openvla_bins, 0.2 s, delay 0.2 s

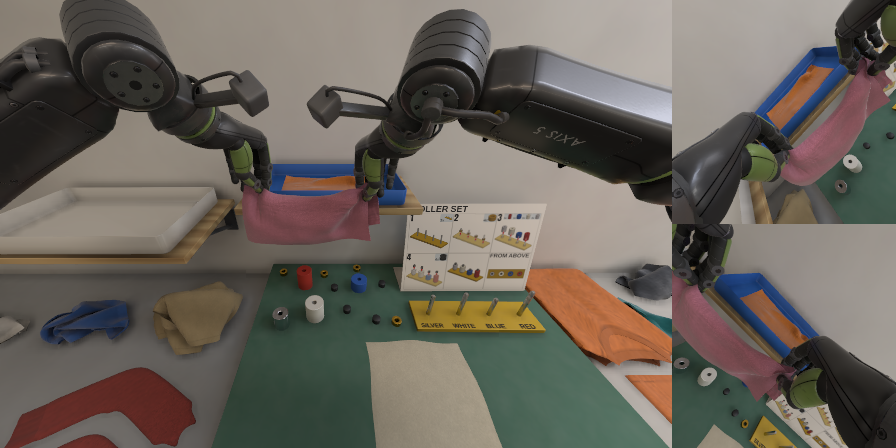R 56 -46 404, 0 76 65, -21 -63 75, 0, tips 17 50 119, 20 65 125, 3 62 124, -12 58 122, -28 60 109. L -134 -57 397, 1 75 66, -27 64 -72, 0, tips 15 -53 119, 22 -58 126, 4 -56 125, -12 -50 122, -28 -52 109. Base. Head 0 32. Camera 612, 0 -85 -52

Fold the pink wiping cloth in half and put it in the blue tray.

131 114 138 134 128 128 0 128 128 128 128 128 128 128 128 128 128 128 128 128 128 128 131 113 136 134 128 128 0 128 128 128 128 128 128 128 128 128 128 128 128 128 128 128 128 128 128 128 128
